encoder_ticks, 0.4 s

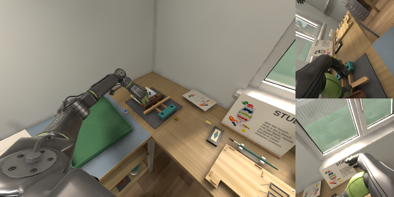R joints 68 90 -23 142 -107 84 -52, 391 -300 462, 67 51 -54, 57 -82 -5, 96, tips 15 -12 123, 21 106 124, 4 106 125, -13 107 122, -28 104 102. L joints 53 48 -42 61 108 -84 -107, 549 322 124, 32 -19 -93, 19 97 -13, 22, tips 14 -28 124, 24 -65 125, 6 -65 125, -10 -40 66, -21 -39 60. Torso joints 450. Base. Head 29 41. Camera 96 40 627, 66 36 -66, 48 -88 0
2821,3074,1790,3666,834,2998,1458,96,15,-12,123,21,106,124,4,106,125,-13,107,122,-28,104,102,2652,2597,1576,2739,3273,1097,834,22,14,-28,124,24,-65,125,6,-65,125,-10,-40,66,-21,-39,60,450,0,0,2048,2374,2517

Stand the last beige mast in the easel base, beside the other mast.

2821,3074,1790,3666,834,2998,1458,96,15,-12,123,21,106,124,4,106,125,-13,107,122,-28,104,102,2638,2567,1552,2749,3217,1113,726,22,15,-28,124,23,-65,125,6,-65,125,-10,-40,66,-21,-39,59,450,0,0,2048,2374,2517
